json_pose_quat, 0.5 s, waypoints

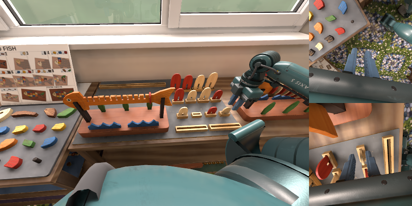R 286 -515 797, 0 0 -100, -94 35 0, 24. L 343 311 990, 1 1 -100, -92 -39 -1, 17. Base. Head -24 45. Camera 104 -33 1173, 65 -29 -71, -41 -91 0
{"right": {"position": [0.286, -0.515, 0.797], "rotation": [0.000, -0.571, 0.821, 0.001], "gripper": 0.024}, "left": {"position": [0.343, 0.311, 0.990], "rotation": [0.005, -0.833, 0.553, 0.000], "gripper": 0.017}, "base": [0.000, 0.000, 0.000], "head": [-0.418, 0.784]}

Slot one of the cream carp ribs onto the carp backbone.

{"right": {"position": [0.287, -0.513, 0.770], "rotation": [-0.001, -0.570, 0.822, 0.000], "gripper": 0.016}, "head": [-0.417, 0.784]}
